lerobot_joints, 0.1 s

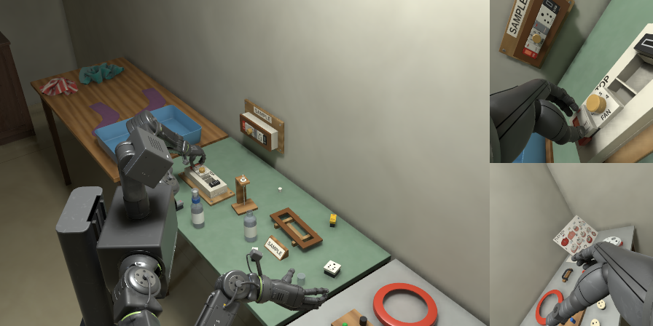R joints 57 75 -34 139 49 -65 133, 494 -212 406, 58 72 -37, 75 -65 -9, 81, tips 13 -10 103, 18 89 104, 3 90 105, -11 90 102, -24 88 86. L joints 50 116 -114 74 55 10 49, 113 798 86, -8 28 -96, -81 -57 -9, 23, tips 13 -21 105, 19 -57 105, 5 -57 106, -9 -34 56, -18 -33 50. Torso joints 708. Base. Camera 384 -1130 1378, -3 83 -56, 100 1 -4
{"right_j1.pos": 57.0, "right_j2.pos": 75.4, "right_j3.pos": -34.5, "right_j4.pos": 138.7, "right_j5.pos": 49.4, "right_j6.pos": -64.5, "right_j7.pos": 133.5, "right_grip.pos": 100, "right_thumb_x.pos": 12.5, "right_thumb_y.pos": -10.4, "right_thumb_z.pos": 103.3, "right_index_x.pos": 17.7, "right_index_y.pos": 89.0, "right_index_z.pos": 104.3, "right_middle_x.pos": 3.3, "right_middle_y.pos": 89.6, "right_middle_z.pos": 105.3, "right_ring_x.pos": -10.5, "right_ring_y.pos": 89.9, "right_ring_z.pos": 102.2, "right_little_x.pos": -23.6, "right_little_y.pos": 87.9, "right_little_z.pos": 85.7, "left_j1.pos": 49.9, "left_j2.pos": 115.8, "left_j3.pos": -114.4, "left_j4.pos": 74.1, "left_j5.pos": 55.1, "left_j6.pos": 10.3, "left_j7.pos": 49.2, "left_grip.pos": 29, "left_thumb_x.pos": 12.7, "left_thumb_y.pos": -20.9, "left_thumb_z.pos": 104.6, "left_index_x.pos": 19.5, "left_index_y.pos": -57.2, "left_index_z.pos": 105.4, "left_middle_x.pos": 5.4, "left_middle_y.pos": -56.7, "left_middle_z.pos": 105.6, "left_ring_x.pos": -8.7, "left_ring_y.pos": -34.1, "left_ring_z.pos": 55.6, "left_little_x.pos": -18.0, "left_little_y.pos": -32.9, "left_little_z.pos": 50.3, "t1.pos": 707.6, "forward.pos": 0.0, "left.pos": 0.0, "turn_left.pos": 0.0}

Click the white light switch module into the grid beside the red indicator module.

{"right_j1.pos": 57.0, "right_j2.pos": 75.4, "right_j3.pos": -34.5, "right_j4.pos": 138.7, "right_j5.pos": 49.4, "right_j6.pos": -64.5, "right_j7.pos": 133.5, "right_grip.pos": 100, "right_thumb_x.pos": 12.5, "right_thumb_y.pos": -10.3, "right_thumb_z.pos": 103.3, "right_index_x.pos": 17.8, "right_index_y.pos": 89.0, "right_index_z.pos": 104.3, "right_middle_x.pos": 3.3, "right_middle_y.pos": 89.6, "right_middle_z.pos": 105.3, "right_ring_x.pos": -10.6, "right_ring_y.pos": 89.9, "right_ring_z.pos": 102.2, "right_little_x.pos": -23.6, "right_little_y.pos": 87.8, "right_little_z.pos": 85.8, "left_j1.pos": 50.7, "left_j2.pos": 115.7, "left_j3.pos": -114.9, "left_j4.pos": 74.1, "left_j5.pos": 55.2, "left_j6.pos": 10.2, "left_j7.pos": 48.8, "left_grip.pos": 20, "left_thumb_x.pos": 12.7, "left_thumb_y.pos": -24.2, "left_thumb_z.pos": 103.6, "left_index_x.pos": 19.5, "left_index_y.pos": -54.5, "left_index_z.pos": 104.9, "left_middle_x.pos": 5.3, "left_middle_y.pos": -54.5, "left_middle_z.pos": 104.6, "left_ring_x.pos": -8.7, "left_ring_y.pos": -34.0, "left_ring_z.pos": 55.7, "left_little_x.pos": -17.3, "left_little_y.pos": -33.2, "left_little_z.pos": 50.5, "t1.pos": 707.7, "forward.pos": 0.0, "left.pos": 0.1, "turn_left.pos": 0.0}
